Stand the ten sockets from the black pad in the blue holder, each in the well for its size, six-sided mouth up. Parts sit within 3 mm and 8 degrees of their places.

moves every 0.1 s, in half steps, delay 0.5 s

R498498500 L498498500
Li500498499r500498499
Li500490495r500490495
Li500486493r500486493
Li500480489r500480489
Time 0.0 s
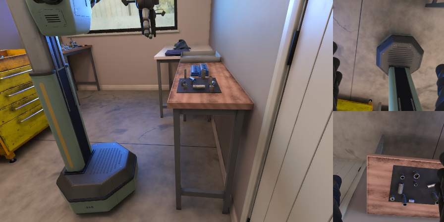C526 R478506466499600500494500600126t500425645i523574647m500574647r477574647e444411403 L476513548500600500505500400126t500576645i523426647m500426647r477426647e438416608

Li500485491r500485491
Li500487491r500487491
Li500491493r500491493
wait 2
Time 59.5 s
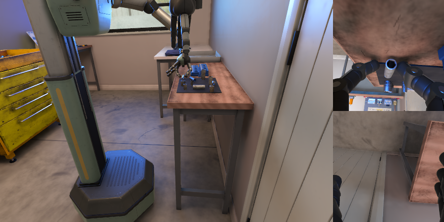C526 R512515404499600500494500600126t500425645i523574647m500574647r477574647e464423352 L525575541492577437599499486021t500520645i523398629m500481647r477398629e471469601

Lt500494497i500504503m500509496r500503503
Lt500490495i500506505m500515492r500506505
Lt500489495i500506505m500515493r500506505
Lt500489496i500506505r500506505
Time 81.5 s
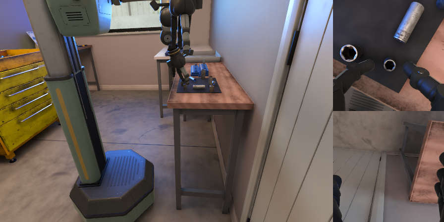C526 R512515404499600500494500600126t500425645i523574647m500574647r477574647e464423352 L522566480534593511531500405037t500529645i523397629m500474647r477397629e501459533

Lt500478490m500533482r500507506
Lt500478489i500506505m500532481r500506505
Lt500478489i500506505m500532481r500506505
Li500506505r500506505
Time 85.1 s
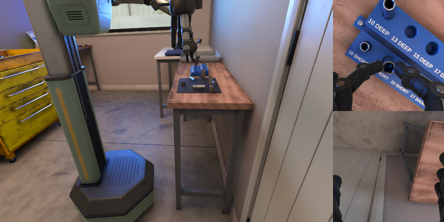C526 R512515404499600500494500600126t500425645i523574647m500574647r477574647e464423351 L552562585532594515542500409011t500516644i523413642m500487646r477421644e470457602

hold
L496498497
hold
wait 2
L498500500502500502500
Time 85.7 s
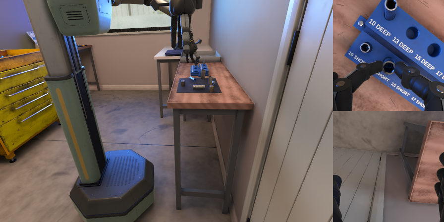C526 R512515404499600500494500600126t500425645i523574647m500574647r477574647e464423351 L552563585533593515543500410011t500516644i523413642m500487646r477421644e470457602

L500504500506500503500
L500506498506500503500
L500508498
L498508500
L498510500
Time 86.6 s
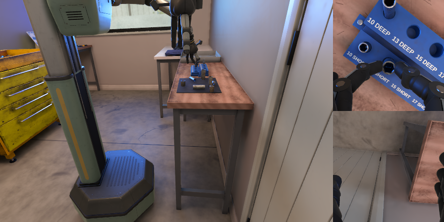C526 R512515404499600500494500600126t500425645i523574647m500574647r477574647e464423351 L552565585531594518543503410011t500516644i523413642m500487646r477421644e473458600

L498504500
L498500500
hold
hold
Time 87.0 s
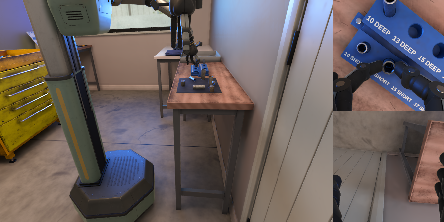C526 R512515404499600500494500600126t500425645i523574647m500574647r477574647e464423351 L552568585531593518543503410011t500516644i523413642m500487646r477421644e473459600

Lt500489496m500518492
L498498500t500501500m500501500
Lm500499500
L498498500t500501500
Lt500501500
L498494500t500501500m500500499
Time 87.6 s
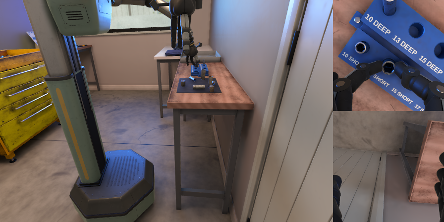C526 R512515404499600500494500600126t500425645i523574647m500574647r477574647e464423351 L552569585531593518543503410011t500516644i523413642m500486646r477421644e473460599

L498480500t500506500i500499499m500496499r500498499
L499464494t500511501i500492494m500490500r500488494
L500458467500502500500t500513501i500488491m500488501r500483490
L501462437t500508501m500492501r500484490
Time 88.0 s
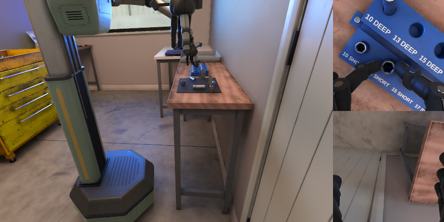C526 R512515404499600500494500600126t500425645i523574647m500574647r477574647e464423351 L552568585531593518543503410016t500517644i523413642m500484646r477421644e473460599

L501466411500504500500i500491493r500488491
L501474399500504500500i500494495r500492494
L503478391500504500500m500499500r500495496e548490447
L502482393500504500500i500498498e546490443
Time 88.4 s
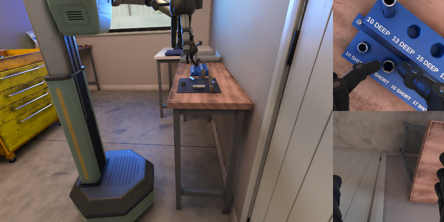C526 R512515404499600500494500600126t500425645i523574647m500574647r477574647e464423351 L552565585531593518543503410024t500522644i523412640m500480646r477418643e473458600

L503482389498504500500r500499499e547492437
L502486393498504500500
L502488393498504500500r500498498
L502490393500504500500
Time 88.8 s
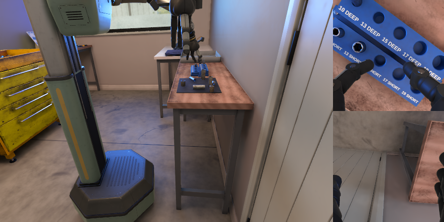C526 R512515404499600500494500600126t500425645i523574647m500574647r477574647e464423351 L553558567532593517541503409039t500529645i523400631m500472647r477400632e478455595

L502492393500504500500
L503494391498504500500
L502496393498504498500r500497497
L503496391498504498500
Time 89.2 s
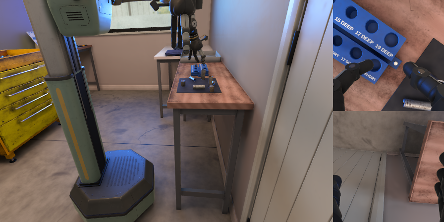C526 R512515404499600500494500600126t500425645i523574647m500574647r477574647e464423351 L554554543532593515538502407040t500529645i523398629m500472647r477399631e487453582

L502500393498504500500
L502504393498504500500
L502510407500504500500
L500512419500504498500
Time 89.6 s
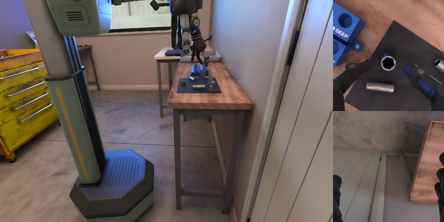C526 R512515404499600500494500600126t500425645i523574647m500574647r477574647e464423351 L554553520533594514535501406040t500529645i523398629m500472647r477399631e495454566

L499514445
L499516471498502500500
L500512490
hold
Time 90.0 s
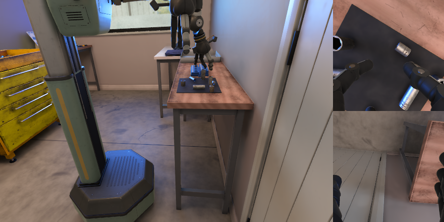C526 R512515404499600500494500600126t500425645i523574647m500574647r477574647e464423351 L555553496533594512533500405040t500529645i523398629m500472647r477399631e500456547

hold
hold
hold
hold
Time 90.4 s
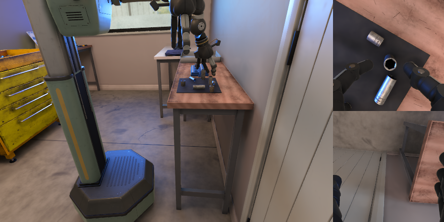C526 R512515403499600500494500600126t500425645i523574647m500574647r477574647e464423352 L555557483534593511531501405040t500529645i523398629m500472647r477399631e501460535

L497498504
L497498506
hold
hold
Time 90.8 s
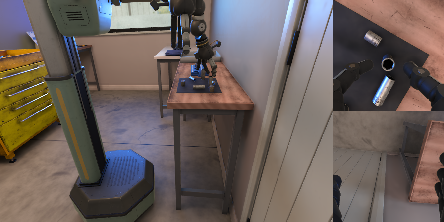C526 R512515404499600500494500600126t500425645i523574647m500574647r477574647e464423352 L556558482534594511530500405040t500529645i523398629m500472647r477399631e501460534

hold
L498510502t500496500m500504500r500498498
L498522502t500493500m500507500
L496528501t500490500m500510500
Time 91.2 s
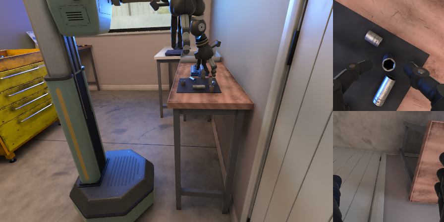C526 R512515404499600500494500600126t500425645i523574647m500574647r477574647e464423352 L556557483534594511530500405040t500529645i523398629m500472647r477399631e501460535

L496528501t500488500m500511500
L498518502t500497500m500502500
L498508502t500493498i500502502m500511497r500499499
Lt500485494i500506505m500523490r500501501
Lt500477489m500533482r500504503
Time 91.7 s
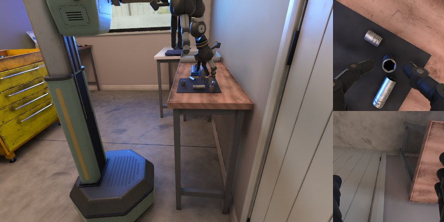C526 R512515404499600500494500600126t500425645i523574647m500574647r477574647e464423352 L556560483534594511530500405034t500527645i523398629m500475647r477400631e501461534

Lt500477489i500506505m500532482r500506505
Lt500477489i500506505m500533482r500507505
Li500507505r500507505
Li500507505
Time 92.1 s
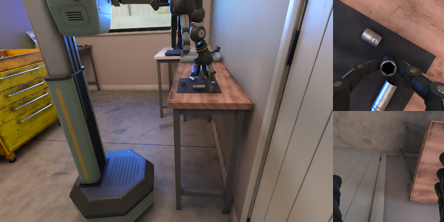C526 R512515404499600500494500600126t500425645i523574647m500574647r477574647e464423352 L556564483534594511530500405018t500519645i523398629m500483646r477400632e501464534

L498496502i500506504r500506504
L498484502i500506504
L499466506
L500448524500498498500e503462521
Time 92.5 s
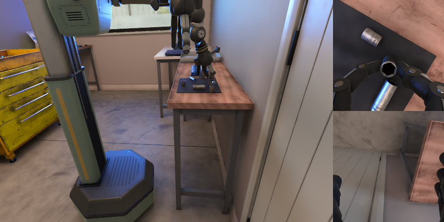C526 R512515404499600500494500600126t500425645i523574647m500574647r477574647e464423352 L556564483534594511530500405014t500517644i523405635m500485646r477406636e501464534

L502440547
L504444570500498500500
L507456587500496502500
L509466599500496502500
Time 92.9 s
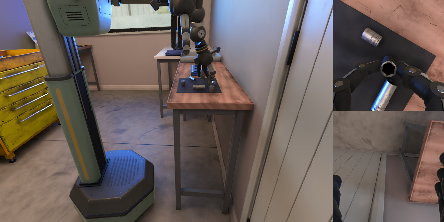C526 R512515404499600500494500600126t500425645i523574647m500574647r477574647e464423352 L556563483534594511530500405014t500517644i523412641m500485646r477413641e501464534

L509474603500496500500
L507482603500496500500
L509486601500496500500
L509490601500494500500
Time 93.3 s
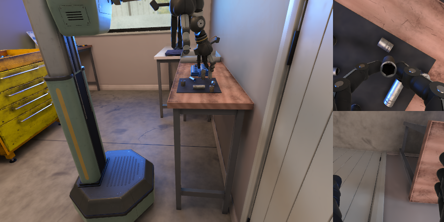C526 R512515404499600500494500600126t500425645i523574647m500574647r477574647e464423352 L556552491534593511531500405014t500517644i523415642m500485646r477414642e501455543

L509494601
L509498601500496500500
L509500603500496500500
L509502601500496500500
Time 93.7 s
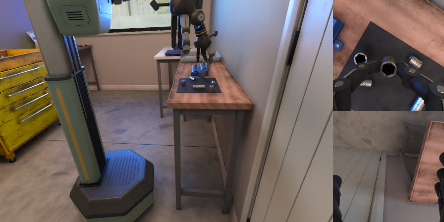C526 R512515404499600500494500600126t500425645i523574647m500574647r477574647e464423351 L559547513534593512534500406014t500517644i523415642m500485646r477414642e497451560

L509504603500494500500
L509510601
L507516599500496500500
L506518582500496498500e484510524
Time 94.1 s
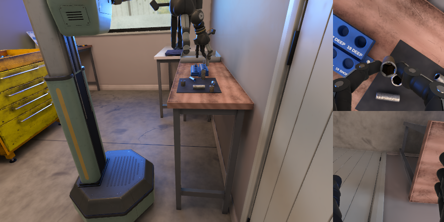C526 R512515404499600500494500600126t500425645i523574647m500574647r477574647e464423351 L561546535533593513537500407014t500517644i523415642m500485646r477414642e491450575

L505520566e489506514
L503522543500498500500e497514506
L500520522e502514498
L499514508
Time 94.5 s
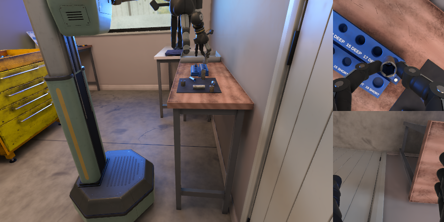C526 R512515404499600500494500600126t500425645i523574647m500574647r477574647e464423351 L564547557532594514541500409014t500517644i523415642m500485646r477414642e485451586

hold
hold
L496496499
hold
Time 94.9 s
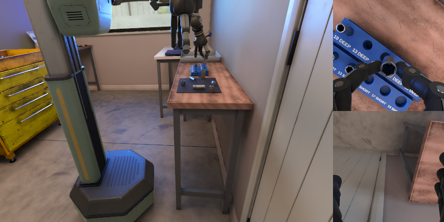C526 R512515404499600500494500600126t500425645i523574647m500574647r477574647e464423351 L566552571532593515542500409014t500517644i523415642m500485646r477414642e481453590

L498502500504500501500
L498506498506500503500
L499508496
L498508498502500502500
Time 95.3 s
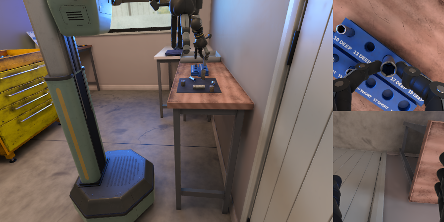C526 R512515404499600500494500600126t500425645i523574647m500574647r477574647e464423351 L566554572532593515543500410014t500517644i523415642m500485646r477414642e482454590

L498508500
L498508500
L498508500
L498508502
